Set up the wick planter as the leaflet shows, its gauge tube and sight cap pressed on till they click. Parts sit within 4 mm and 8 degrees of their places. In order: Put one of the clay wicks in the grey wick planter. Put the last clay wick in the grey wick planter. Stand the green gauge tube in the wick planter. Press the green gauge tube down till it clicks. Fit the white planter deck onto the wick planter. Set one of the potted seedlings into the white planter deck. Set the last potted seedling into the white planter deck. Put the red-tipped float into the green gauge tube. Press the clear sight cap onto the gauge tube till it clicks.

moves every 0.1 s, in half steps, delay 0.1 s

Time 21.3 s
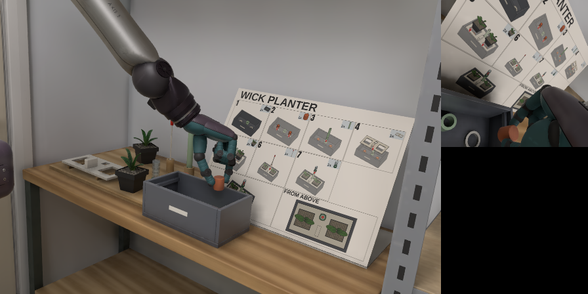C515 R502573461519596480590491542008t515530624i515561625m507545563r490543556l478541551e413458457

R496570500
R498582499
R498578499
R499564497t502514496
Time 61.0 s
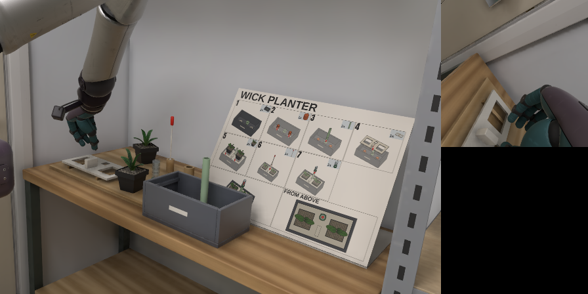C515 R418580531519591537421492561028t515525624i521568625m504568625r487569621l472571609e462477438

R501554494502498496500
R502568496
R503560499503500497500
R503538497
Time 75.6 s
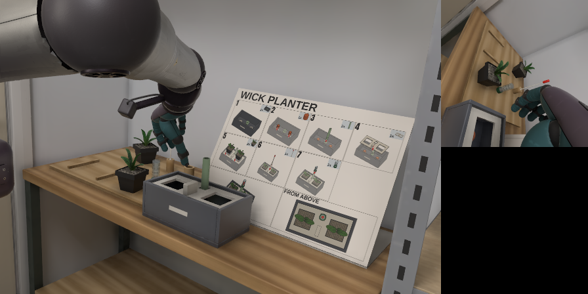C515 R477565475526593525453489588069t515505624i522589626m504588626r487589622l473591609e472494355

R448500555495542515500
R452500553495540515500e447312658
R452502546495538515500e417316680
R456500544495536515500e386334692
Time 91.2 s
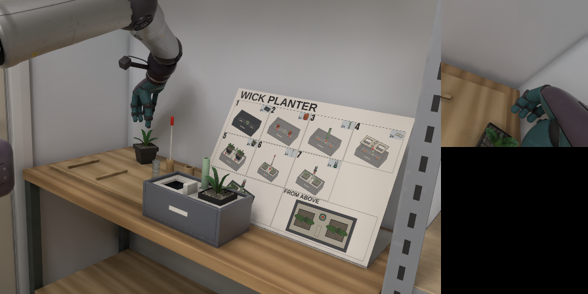C515 R448569561501600500447501585064t515507624i521586625m504586625r488587622l474582611e457492454

R502576496499500502500t500498500i500502500
R501582498e508560510
R501574498
R499560497
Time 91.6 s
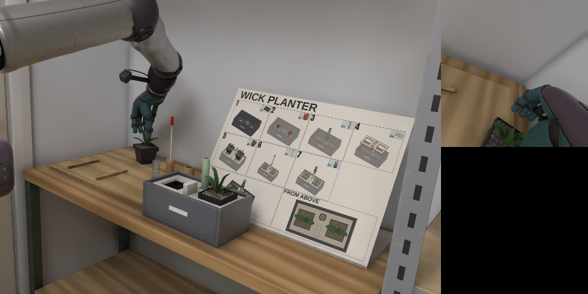C515 R448581560500600499447501585068t515505624i521588625m504588625r488589622l473589609e458501456

R501536498
R499516497
hold
hold
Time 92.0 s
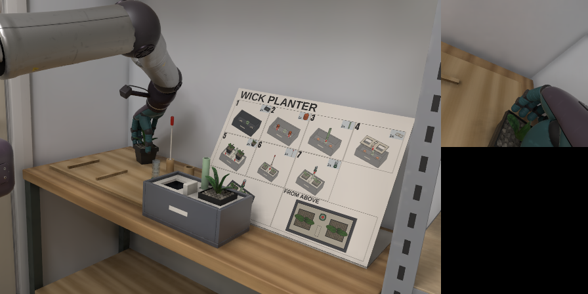C515 R448587560500600499448501585068t515505624i521588625m504588625r488589622l473589609e459504456

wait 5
Rt500506500i500495500m500495500r500495500l499497500
Rl499497500
Rt500505500i500495500m500495500r500495500l499498500
Rt500505500i500495500m500495500r500495500l499501499
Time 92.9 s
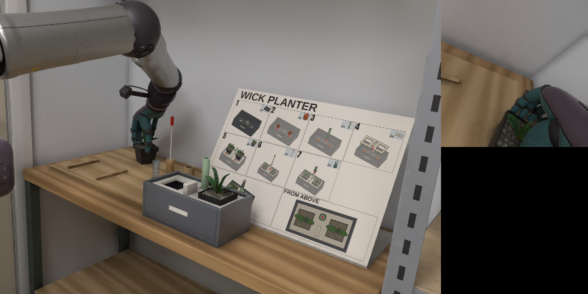C515 R448587560500600499448501585059t515510624i521584625m504584625r488585622l473584611e459504456

Ri500495500m500495500r500495500l499503498
Rt500499500i500495500m500495500r500495500l499507498
Rt500504500i500499500m500500499r500495500l499508498
Rt500511499i500498499m500500499r500497500
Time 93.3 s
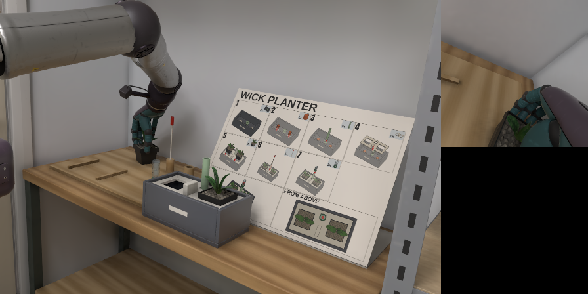C515 R448587560500600499448501585055t515510624i521580626m504580625r488579622l473585610e459504456

Rt501517498i500496499m500499499l500504499
Ri500494500m500497500
R499486497502502501500t500515499i500492500m500494500
R499462497502504501500i500491499r500497499
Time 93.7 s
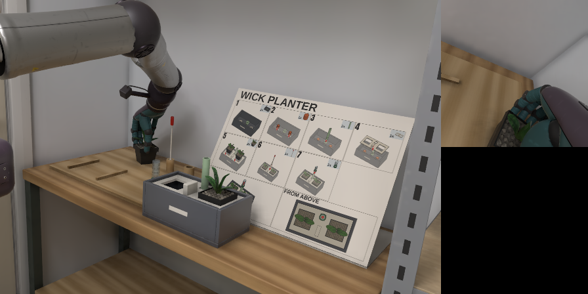C515 R448587560500600499448501585053t516513624i521581625m504581625r488580622l473590609e459504456

R499430497500508500500t499514498
R501402498500512500500t499515498
R500380496500514500500
R502368496500516500500
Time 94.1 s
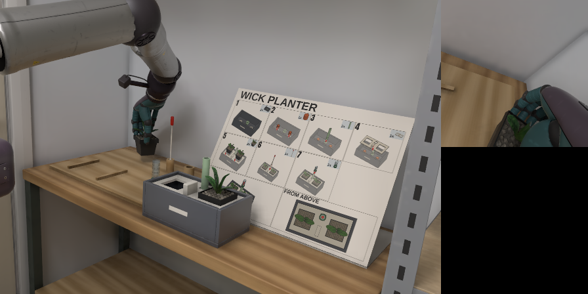C515 R448576560500600500452500588052t516512624i521580625m504580625r488579622l473590609e458494454

R499360497500516500500
R498358499500516500500
R501362489500518500500
R509372471500522500500
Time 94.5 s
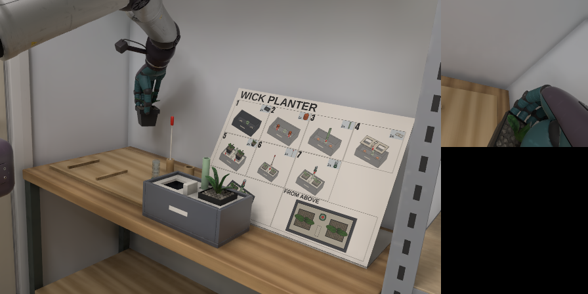C515 R448553560500600500460500592052t516512624i521580625m504580625r488579622l473590609e454479450

R519404445500530500500
R529448419500538500500
R536494398500542500500e493416411
R543524383498544499500e490424412
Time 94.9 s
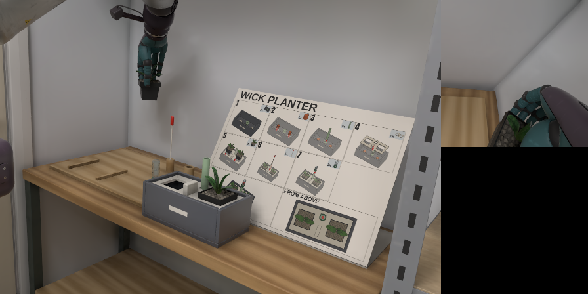C515 R451538551500600500477500597052t516512624i521580625m504580625r488579622l473590609e452463438

R545542378498544499500
R547548374498544499500
R545550373500542500500
R545548373500542500500
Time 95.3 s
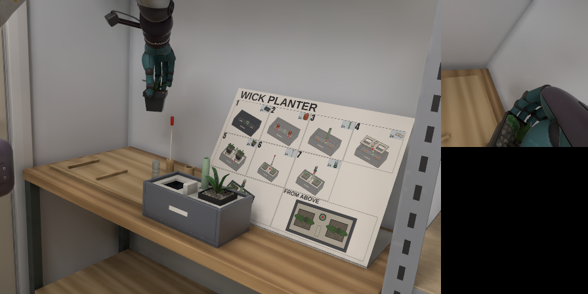C515 R459545531500600500503500600052t516512624i521580625m504580625r488579622l473590609e448452424

R544548375500542500500
R546548376498544499500
R546548376498544499500
R546548376498544499500
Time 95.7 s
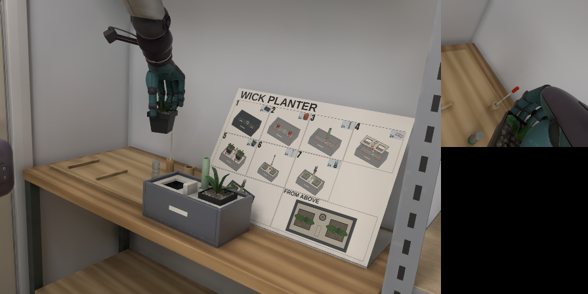C515 R466553511500600500527500596052t516512624i521580625m504580625r488579622l473590609e441445418

R544548375500542500500
R543546377501540498500
R540542389500538500500
R535536404498532499500
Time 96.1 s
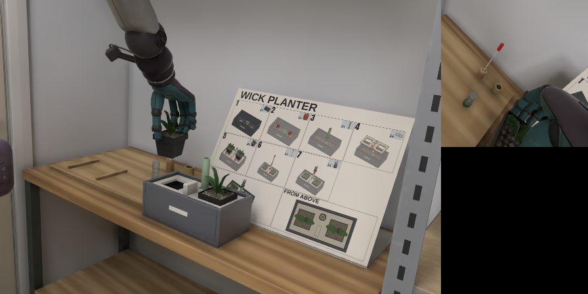C515 R474562490500600500550500587052t516512624i521580625m504580625r488579622l473590609e435441416

R525526432498524499500t498516498i500493500m500496499
R514514460
hold
hold
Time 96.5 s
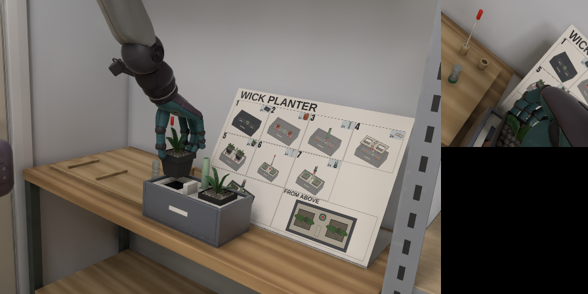C515 R478566480500600500561500579053t514513624i521580626m504580625r487580621l473590609e434441417

hold
R500512500
R502528501500498500500
R502544501
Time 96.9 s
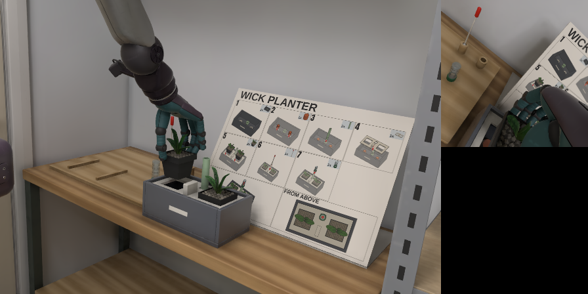C515 R478567480500600499561500579053t514513624i521580626m504580625r487580621l473590609e435442418

R500550500t501515498i499493499m500495499r501498500
R498548499
R498538499
R499524497
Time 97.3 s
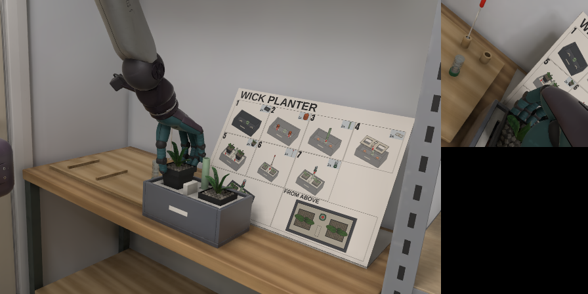C515 R478575480500600499560500580052t515513624i521580625m504580625r488580622l473590609e439446424

hold
hold
hold
hold
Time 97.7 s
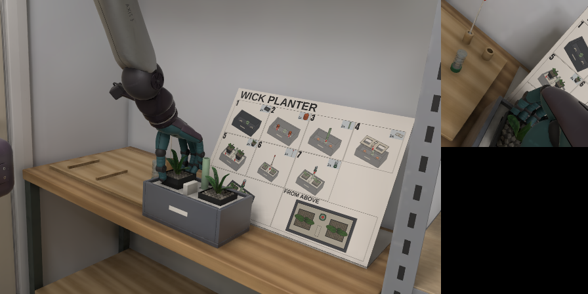C515 R478578480500600500560500580052t515513624i521580625m504580625r488580622l473590609e440447425

R500500500502500501500
R499502502
R499506502
R500510500
R499512497
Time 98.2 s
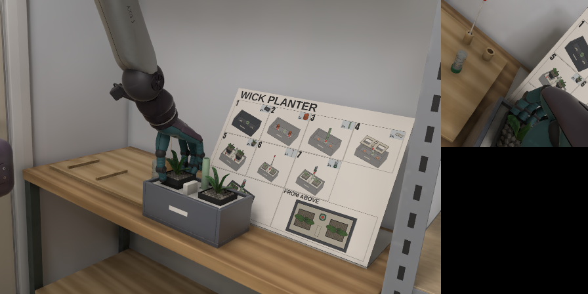C515 R478579480500600500560500580052t515513624i521580625m504580625r488580622l473590609e441448425

R499512497
R499512497
R498510499
hold
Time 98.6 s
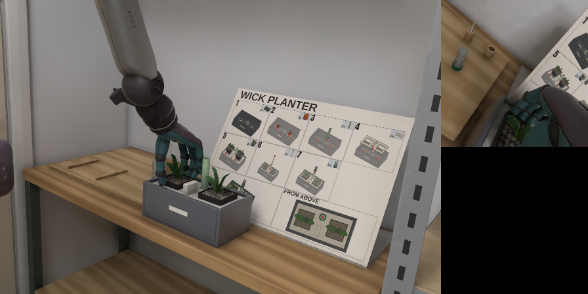C515 R478580480500600500560500580053t515513624i521580625m504580625r488580622l473590609e442449426

R499498497
R499498497
hold
hold
